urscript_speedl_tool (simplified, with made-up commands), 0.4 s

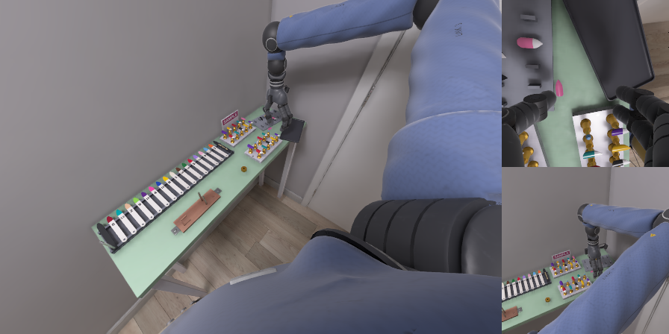R 129 513 719, 9 99 -10, 65 -14 -75, 80, tips 0 -52 177, 15 51 178, -15 51 178. Base. Camera 572, 0 77 64, 100 0 0

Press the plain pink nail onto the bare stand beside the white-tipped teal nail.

speedl(in_tool([-0.016, -0.094, 0.003, 0.30, -0.02, -0.03]), a=5)
rq_move(170)
set_thumb([0.000, 0.046, -0.039])
set_index([0.000, -0.027, -0.021])
set_middle([0.000, -0.027, -0.021])
set_base([0.000, 0.000, 0.000])
